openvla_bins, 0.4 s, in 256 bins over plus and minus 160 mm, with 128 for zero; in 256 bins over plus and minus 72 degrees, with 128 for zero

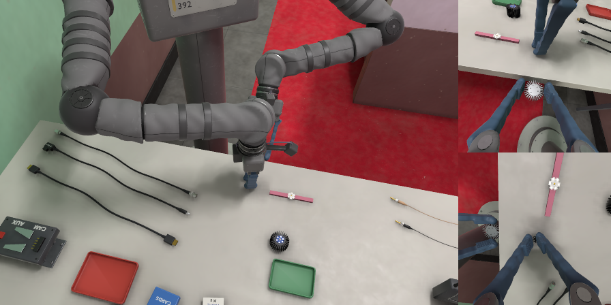R 57 76 932, 3 58 81, 8 81 -58, 8. L 80 2 1009, -16 98 14, -97 -18 15, 44. Camera 820, -2 -58 -82

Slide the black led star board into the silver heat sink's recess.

131 115 137 128 140 145 18 128 128 128 128 128 128 70
